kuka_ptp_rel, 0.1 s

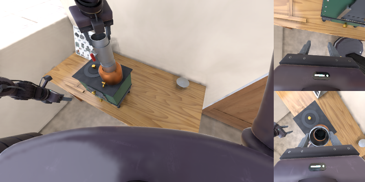R joints 138 -9 -105 73 -64 33 -31, 490 179 545, 33 22 -92, 55 -84 0, 68. L joints 108 110 -118 111 -63 -3 69, 364 485 220, 32 -12 -94, -35 -94 0, 60. Torso joints 728. Base. Camera 121 8 763, 50 2 -87, 4 -100 0

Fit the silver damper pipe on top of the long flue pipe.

R: PTP_REL {A1 -0.25, A2 0.03, A3 -0.04, A4 0.21, A5 0.13, A6 -0.33, A7 0.13}
R: GRIP(55.8)
